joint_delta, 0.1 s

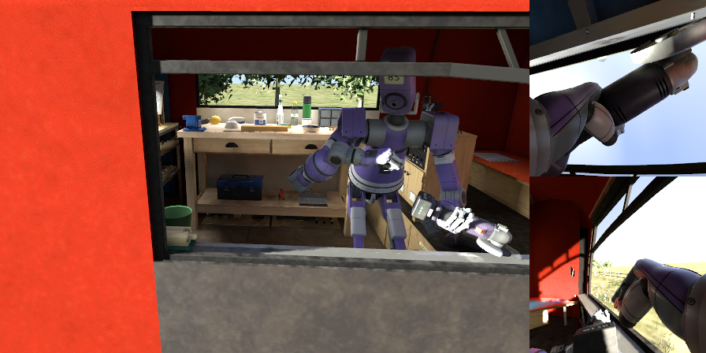R joints 61 44 -12 121 107 -54 3, 453 -63 996, -14 83 -54, 66 49 57, 0, tips 21 44 80, 18 48 125, 6 43 74, -10 40 66. L joints 31 24 -36 106 65 50 147, 500 166 862, 42 28 86, -89 31 33, 0, tips 19 -41 117, 23 -68 122, 4 -30 96, -7 -30 95. Torso joints 298. Base. Camera 1651 -441 1293, -96 -8 -28, -9 100 1

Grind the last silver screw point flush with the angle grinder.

R498501502502501501500500t500500500i500500500m500500500r500500500 L495498507511513490490500t501478491i500505499m499505495r501504496 B500500500
